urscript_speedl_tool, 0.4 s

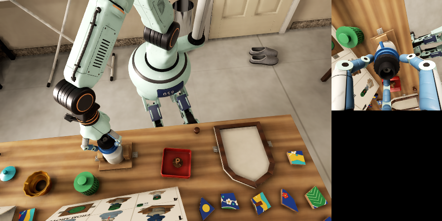R -246 656 319, 1 100 0, 72 -1 69, 66, tips 0 -41 146, 36 21 146, -36 21 147. Base. Camera 810, -5 83 55, 100 6 0

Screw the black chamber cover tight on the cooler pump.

speedl(in_tool([0.000, 0.000, 0.000, 0.00, 0.00, 0.00]), a=5)
rq_move(157)
set_thumb([0.000, 0.015, 0.000])
set_index([-0.012, -0.007, 0.000])
set_middle([0.016, -0.007, 0.000])
set_base([0.000, 0.000, 0.000])
